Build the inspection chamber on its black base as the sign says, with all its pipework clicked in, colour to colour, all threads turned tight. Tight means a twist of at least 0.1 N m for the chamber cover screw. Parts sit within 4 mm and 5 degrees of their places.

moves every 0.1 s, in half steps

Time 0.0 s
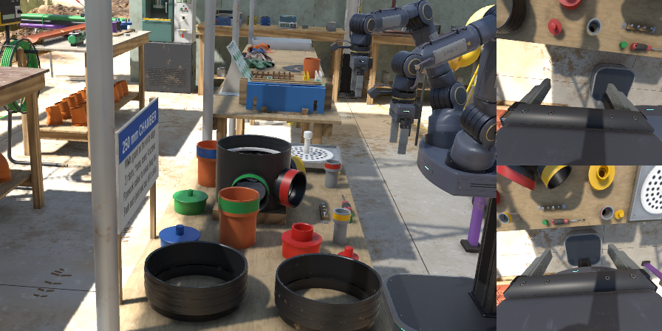C517 R598589758500600500504500600110e658523809 L611608653500600500504500600110e680521676

R502498502500500500460 L502498502
R500504512500502500460
R496512528500506500460
R491522553500510500500
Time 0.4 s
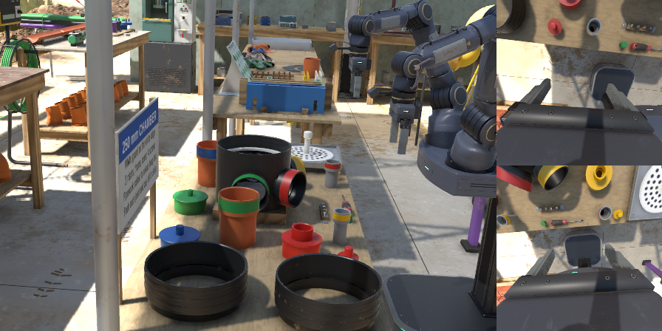C517 R597591762500600500507500600092e658523810 L611608653500600500504500600110e680521676

R486530573500514500461
R479540590500518500500
R478544600500520502500
R477548606500522500500
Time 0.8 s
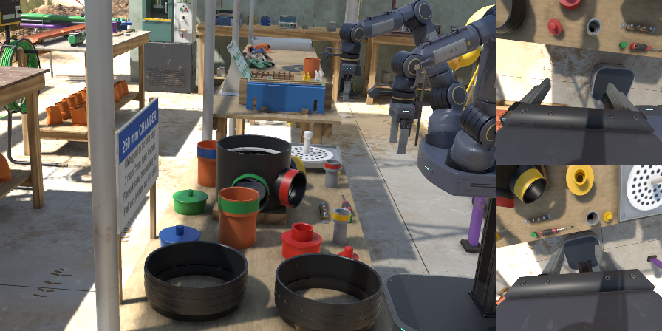C517 R593600780500600500520500598060e659523817 L611608653500600500504500600110e680521676

R477546606500522500500
R477548606500522500500
R477548606500522502500
R477546606500522500500
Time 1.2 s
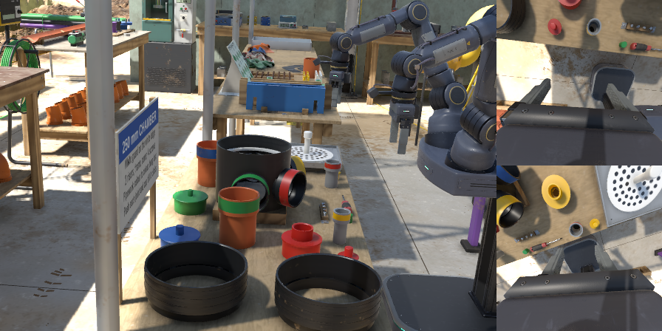C517 R588610802500600500535500594060e658524824 L611608653500600500504500600110e680521676

R477546606500522500500
R477548608502522500500
R475548606502522502500
R475548604500522502500
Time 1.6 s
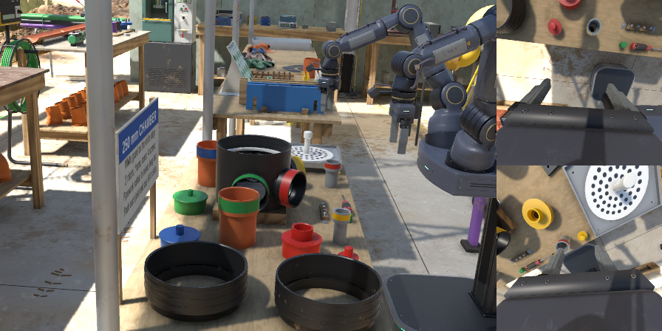C517 R582620823500600500549500587060e654528829 L611608653500600500504500600110e680521676

R477548608500522500500
R477548604500520500500
R477548604500522500500
R477548606502522502500
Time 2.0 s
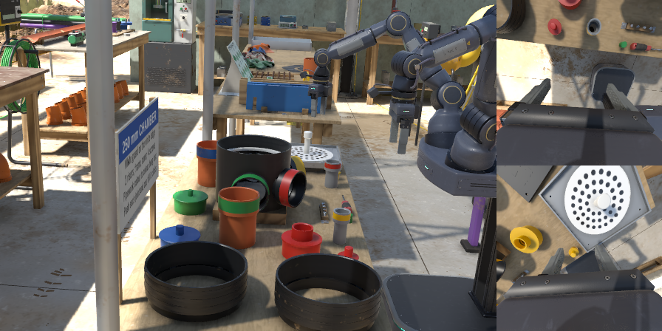C517 R577630845501600500562500578060e648535835 L611608653500600500504500600110e680521676

R475546606502522502500
R478544600500520500500
R481540590500518500500
R484532570500514502500
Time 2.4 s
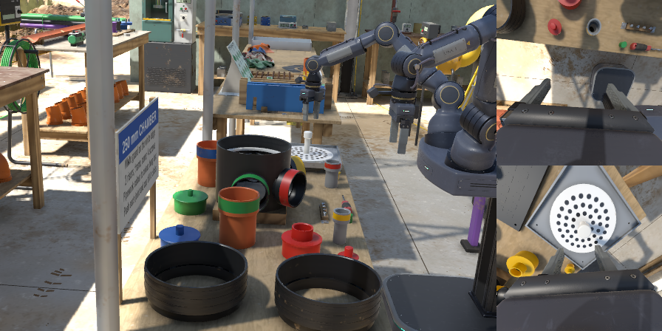C517 R573639865500600500572500569060e640545842 L611608653500600500504500600110e680521676

R489522549502512502500
R494512527
hold
R502498502500500500500
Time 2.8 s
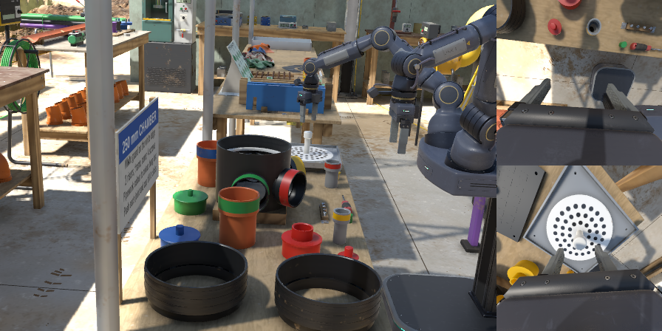C517 R571641870500600500575500566060e638549845 L611608653500600500504500600110e680521676

hold
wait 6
R504498501
R504496501
hold
